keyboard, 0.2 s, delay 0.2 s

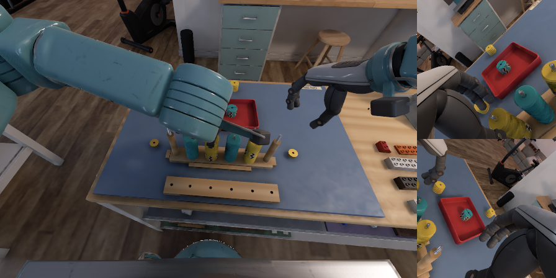R 209 274 254, 0 100 0, -43 0 90, 47, tips 16 16 124, 24 77 125, 6 78 125. L 8 331 240, -1 100 0, -8 0 -100, 42, tips 15 -19 125, 23 -76 126, 6 -76 125. Base. Head 0 56. Camera 474, 0 83 56, 100 0 0

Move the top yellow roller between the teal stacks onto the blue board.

L> f2 x26 thumb 0 1 0 index 0 4 0 middle 0 2 0
